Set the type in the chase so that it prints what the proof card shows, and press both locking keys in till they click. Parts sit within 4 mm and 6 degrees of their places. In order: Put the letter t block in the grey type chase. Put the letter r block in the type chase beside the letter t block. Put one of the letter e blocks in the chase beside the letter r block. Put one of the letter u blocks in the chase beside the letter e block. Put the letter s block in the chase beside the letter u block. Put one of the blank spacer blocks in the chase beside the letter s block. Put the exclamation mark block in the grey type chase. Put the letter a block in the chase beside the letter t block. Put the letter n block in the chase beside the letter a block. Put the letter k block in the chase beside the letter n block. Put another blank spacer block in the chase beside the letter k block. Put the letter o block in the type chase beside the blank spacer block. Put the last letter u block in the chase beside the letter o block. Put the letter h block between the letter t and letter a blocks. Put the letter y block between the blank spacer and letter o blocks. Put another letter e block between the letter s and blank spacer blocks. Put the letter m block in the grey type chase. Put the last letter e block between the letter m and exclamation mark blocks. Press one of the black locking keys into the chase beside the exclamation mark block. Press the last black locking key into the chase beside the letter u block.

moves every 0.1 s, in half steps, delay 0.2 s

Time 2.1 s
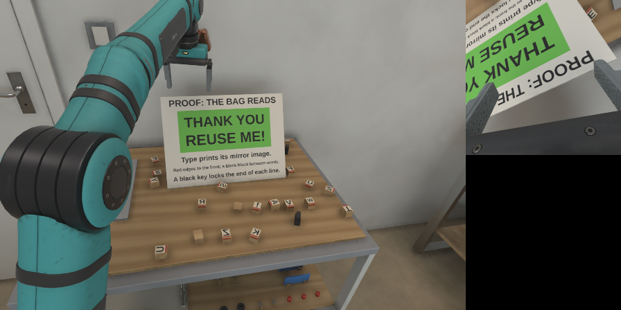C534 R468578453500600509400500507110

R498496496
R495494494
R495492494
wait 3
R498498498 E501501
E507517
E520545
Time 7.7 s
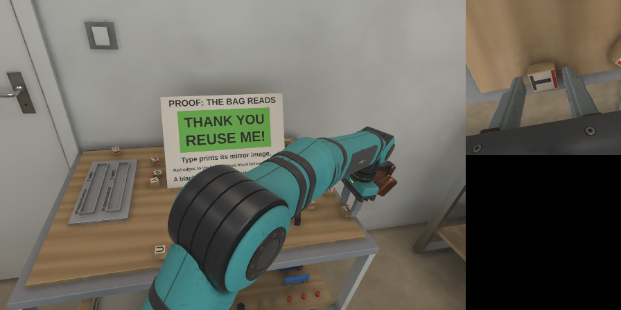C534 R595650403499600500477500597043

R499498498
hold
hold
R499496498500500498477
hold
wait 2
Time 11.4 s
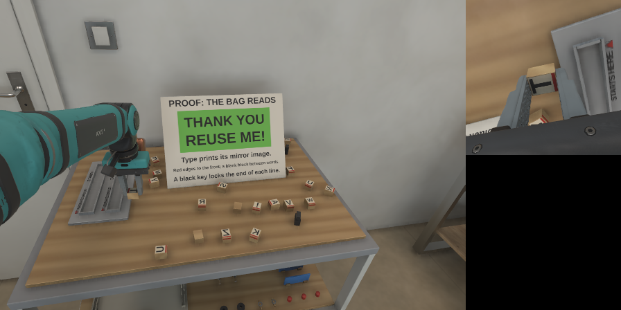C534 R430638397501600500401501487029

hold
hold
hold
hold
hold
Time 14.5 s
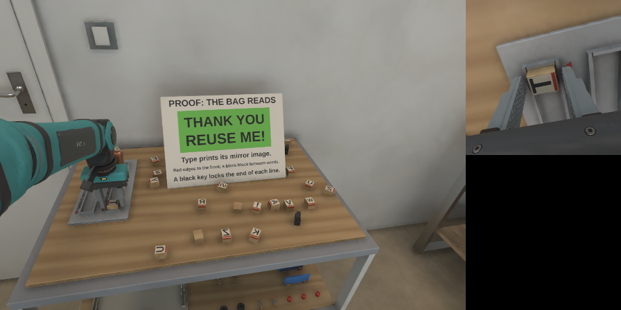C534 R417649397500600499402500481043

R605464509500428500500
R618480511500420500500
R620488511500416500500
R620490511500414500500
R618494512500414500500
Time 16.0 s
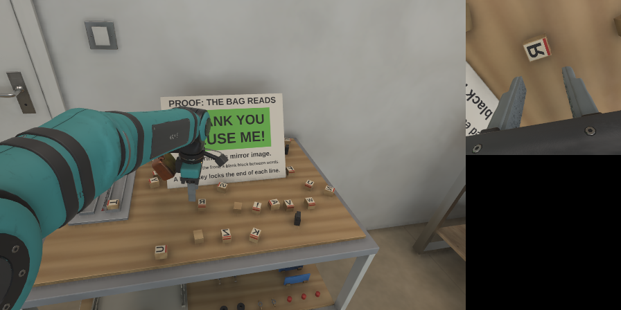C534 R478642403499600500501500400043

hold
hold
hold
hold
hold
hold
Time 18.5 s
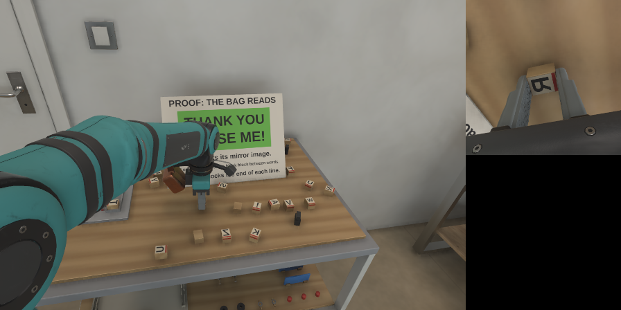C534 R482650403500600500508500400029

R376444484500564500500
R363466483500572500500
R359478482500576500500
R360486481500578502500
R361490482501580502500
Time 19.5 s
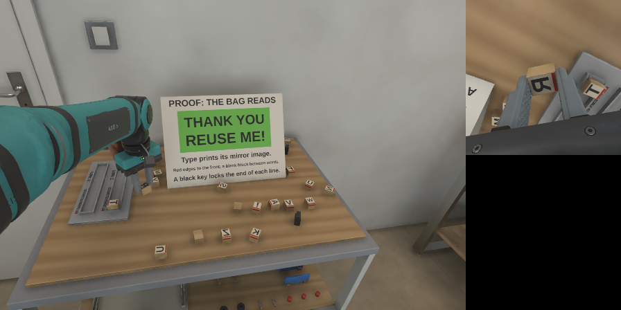C534 R442634399501600499435500424029

R350522481500568500500
R359530481499558502500
R376536483499544502500
R409534488499530502500
R446522491
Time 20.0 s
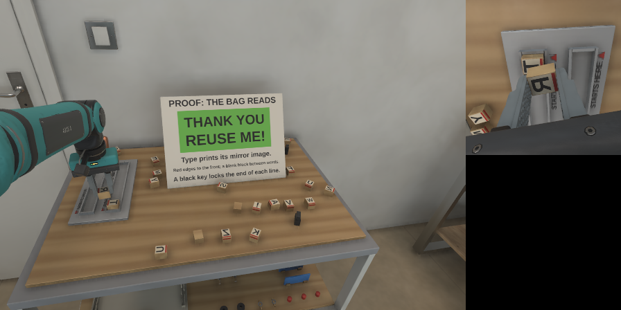C534 R411637395501600500406501467029

hold
hold
hold
hold
hold
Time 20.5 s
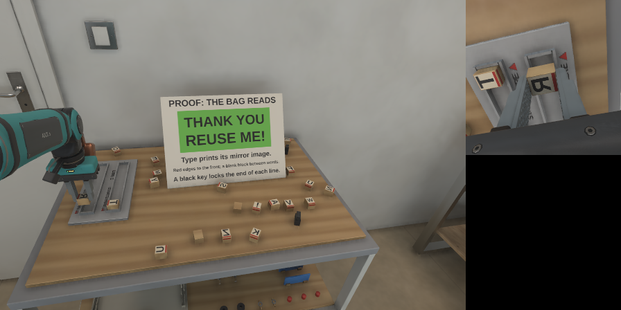C534 R399642394500600499402500480029

hold
R502498498
R504498499
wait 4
R500510498
R500524498
R500534498
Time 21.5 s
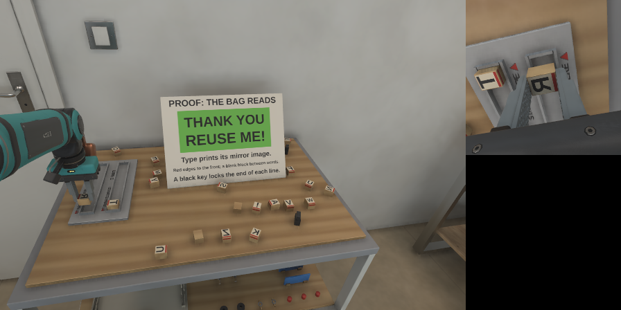C534 R400642394500600499402500480029

R500536500
R500530498
R501524496
R501516494
R503508495
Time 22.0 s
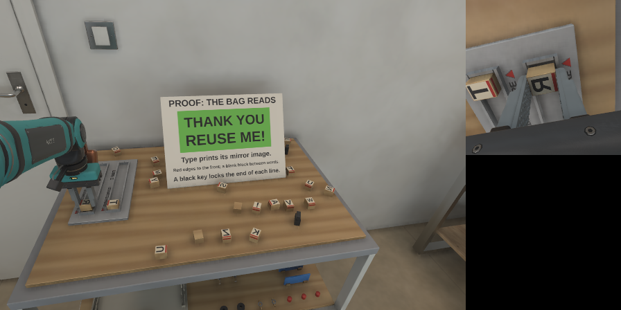C534 R399648394500600499402500480029

hold
hold
hold
R500500498500500500514
hold
R500500498
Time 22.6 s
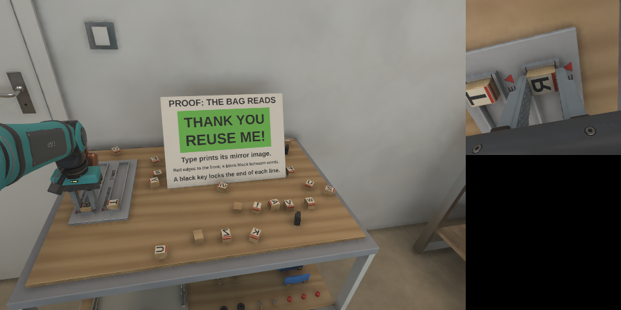C534 R400650393500600500402500480029

hold
R502492498
R504460501498498500500
R507428507496490499500
R518422530493468496500
R533438556485442495500
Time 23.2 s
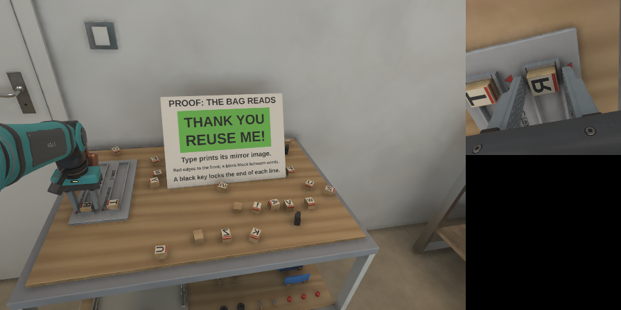C534 R400649393500600499402500480043

R546464580482420491500
R553480592479410488500
R555486595479406483500
R556488595481404481500
R557490594484404479500
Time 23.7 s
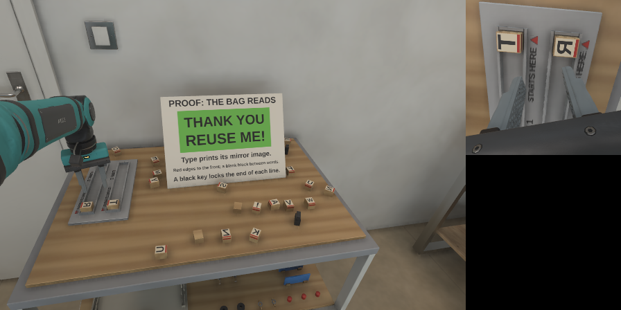C534 R405638404505599492416500446043

R558490596487402477500
R558494599490402475500
R556496602493400474500
R556502605497402474500
R557506610500402471500
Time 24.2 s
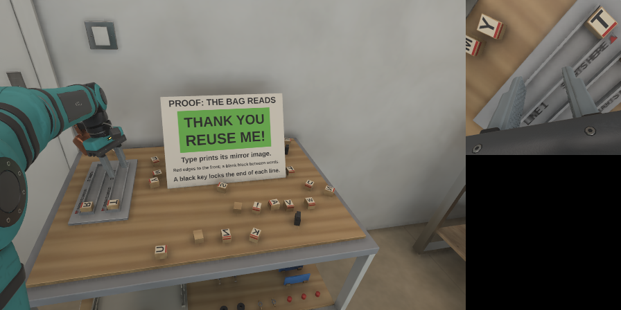C534 R416637423525596491466500406043

R560512619504404472500
R560516625507408474500
R554522619510422479500
R546528600509438486500
R530522567507462490500
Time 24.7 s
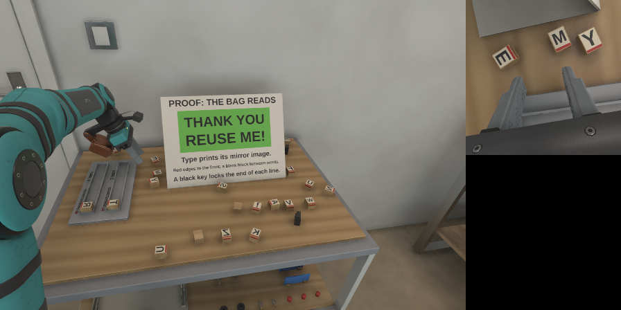C534 R427638445541590512530499405043

R517514536505480496500
hold
hold
hold
hold
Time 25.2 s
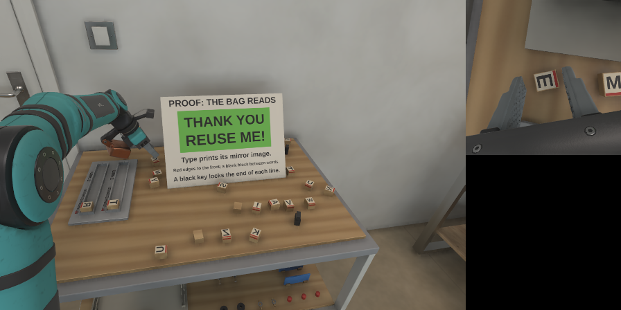C534 R433643458542587527555499416043

R502520497
R502540497
R502550497
R501542498
R501524498
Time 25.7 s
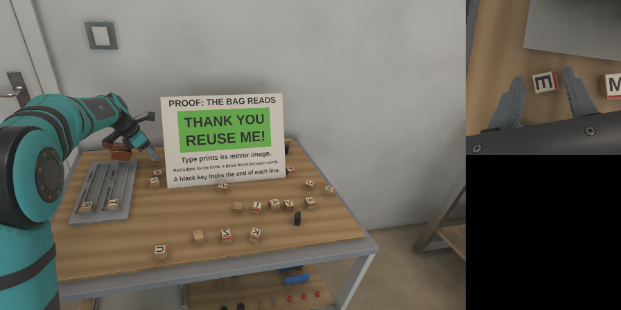C534 R434646458542587527555500416043

hold
R501502498
hold
hold
hold
R499498497500500500477
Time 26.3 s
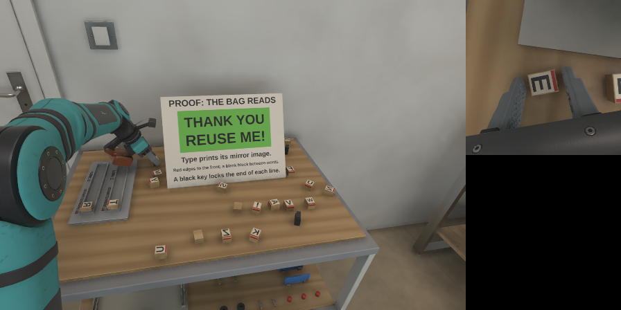C534 R434651458542587527555500416043

hold
hold
hold
R500492500
R500462500
R499430497500502500500
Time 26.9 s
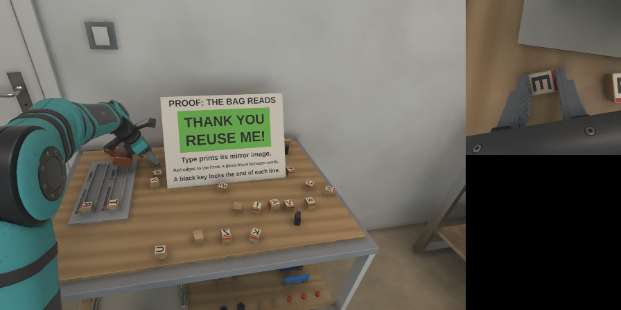C534 R434651458542587527555500416029

R491410480500518500500
R482410457500538500500
R469430433500564500500
R459452413500584500500
R451470401500598500500
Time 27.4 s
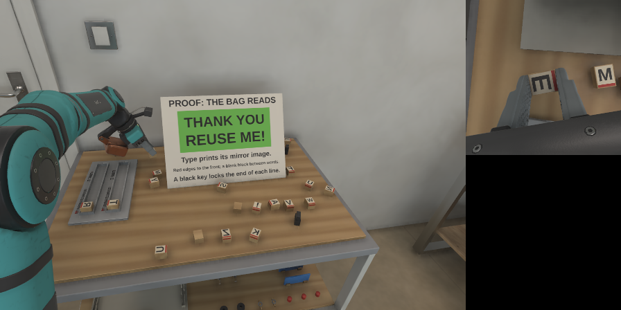C534 R432638455544587523545500411029

R446480394498604499500
R442486392498606500500
R442490394498608500500
R441494395498608500500
R441498395498608500500
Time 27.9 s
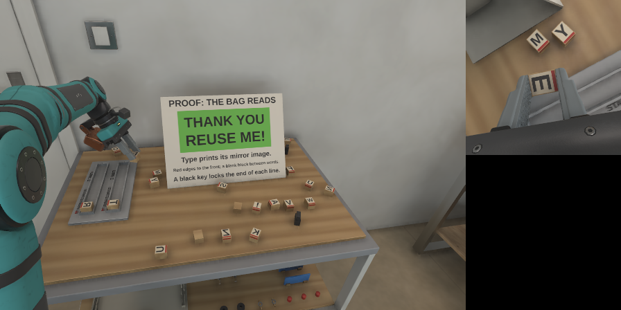C534 R422633436549587492483501401029

R438504396497606499500
R435508394497606499500
R430516390497602500500
R426524389499598501500
R431534397499582502500
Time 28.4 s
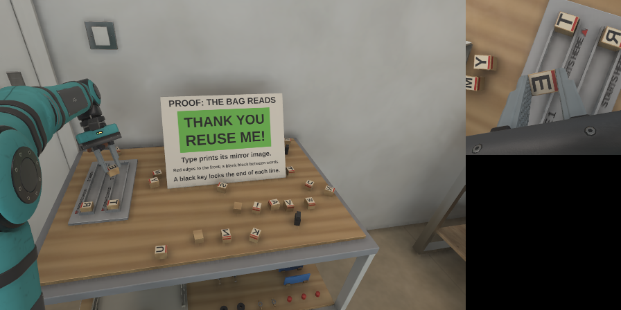C534 R411634416532587462423501436029

R443540412499564502500
R461532441499540502500
R479520466499522502500
hold
hold
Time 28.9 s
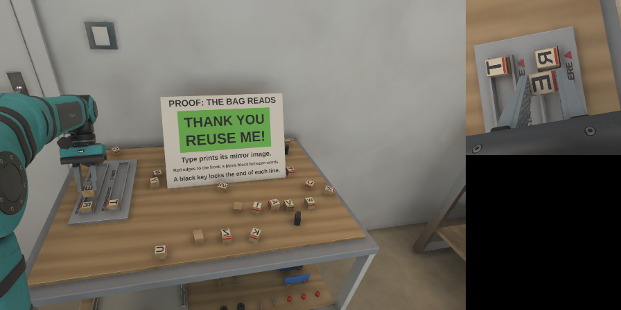C534 R399640400511587451403500478029

hold
hold
R502510498498500500500
R502522498496502499500
R502532498
R500534498
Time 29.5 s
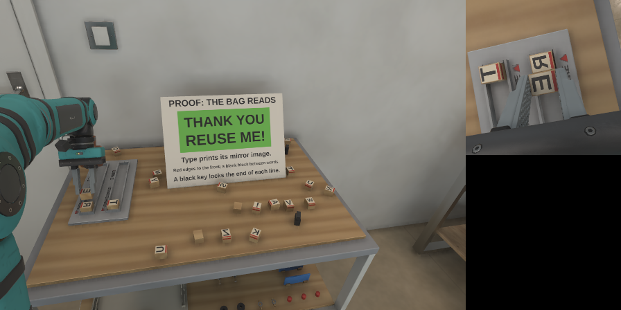C534 R399641399510586451402500480029

R501528496
R501522496
R501516494
hold
R503504496
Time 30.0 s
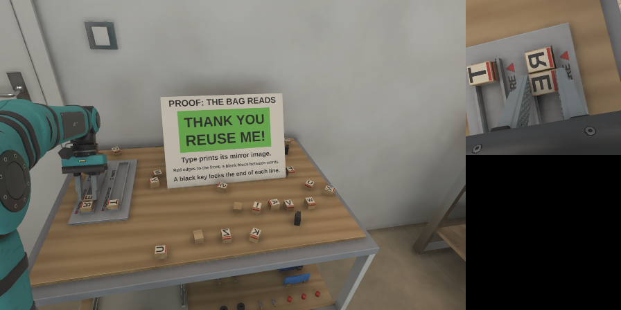C534 R399647398510586449402500481029

hold
hold
R500498498
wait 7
R502498498500500500514
hold
hold
